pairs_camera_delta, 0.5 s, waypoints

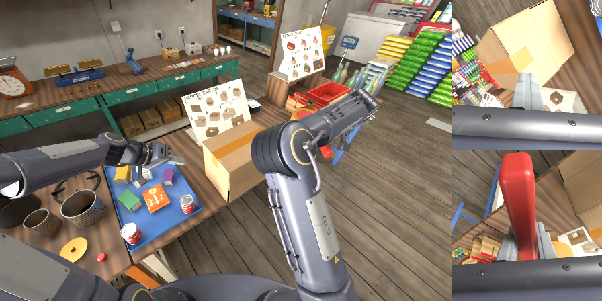R 350 -45 694, 0 33 94, -100 0 0, 22. L -157 38 641, 65 18 73, -75 32 59, 0. Base. Head 0 45. Camera 1593, 0 -71 -71

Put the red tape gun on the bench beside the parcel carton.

R: position x=-1 y=-1 z=-2 rotation rx=+0.4 ry=-0.3 rz=+0.1 grip=-21 | L: position x=-1 y=+0 z=+0 | base forward=+11 left=-33 turn_left=+3.0
